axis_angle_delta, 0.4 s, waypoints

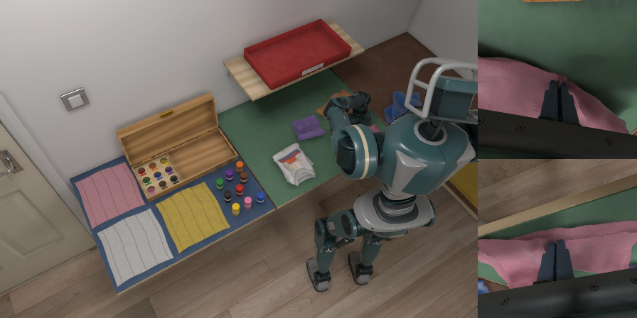R 352 -75 18, 44 13 -89, -27 96 1, 1. L 443 -54 16, -22 -6 -97, 25 -97 0, 3. Base. Camera -598 735 1570, 53 -10 -84, -17 -99 2

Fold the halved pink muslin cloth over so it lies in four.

right position: 0.0 0.0 -0.1; gripper: 5.2
left position: 0.0 0.2 -0.3; rotation: 0.82 0.38 0.44 0.5; gripper: 0.6
base: 0.0 0.0 0.0
